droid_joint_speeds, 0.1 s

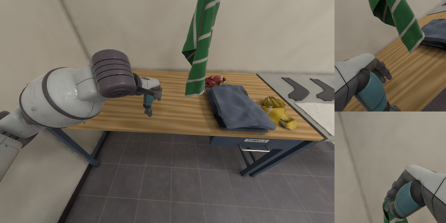R joints 128 58 -62 108 89 -30 65, 744 -103 1445, 21 91 -36, 86 1 51, 0, tips 20 48 153, 30 65 155, 6 59 154. L joints 92 47 -52 140 45 -97 62, 599 100 998, 13 -2 -99, -97 18 -13, 75, tips 21 -10 153, 30 -106 155, 6 -106 155. Torso joints 373. Base. Head 5 45. Camera 235 8 1325, 70 6 -71, 9 -100 0

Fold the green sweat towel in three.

[0.00, 0.01, 0.00, 0.01, 0.00, 0.00, 0.01, 1.00, 0.000, 0.000, 0.000, 0.000, 0.000, 0.000, 0.000, 0.000, 0.000, 0.00, 0.00, 0.00, 0.01, 0.00, -0.01, 0.01, 0.37, 0.000, 0.000, 0.000, 0.000, 0.000, 0.000, 0.000, 0.000, 0.000, 0.000, -0.029, 0.074, 0.00, 0.00, 0.00]
